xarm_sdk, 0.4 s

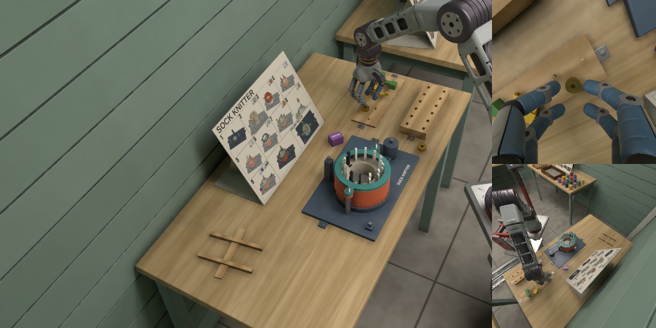R 627 -517 70, 0 0 -100, 92 40 1, 30, tips 18 -25 147, 18 21 146, -18 21 147, -18 -21 147. Camera 1029 940 1335, 2 -69 -72, -99 8 -10
arm.set_servo_cartesian([627.1, -516.6, 70.3, 179.7, -0.2, 113.6])
arm.set_gripper_position(200)
arm.move_thumb(18.2, -25.1, 146.9)
arm.move_index(18.4, 20.6, 146.4)
arm.move_middle(-18.4, 20.7, 146.5)
arm.move_ring(-18.4, -21.0, 146.8)

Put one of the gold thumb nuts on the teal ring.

arm.set_servo_cartesian([626.4, -515.7, 66.4, 179.7, -0.1, 112.6])
arm.set_gripper_position(124)
arm.move_thumb(18.2, -18.2, 144.8)
arm.move_index(18.4, 12.6, 144.4)
arm.move_middle(-18.4, 13.4, 144.5)
arm.move_ring(-18.4, -13.0, 143.8)
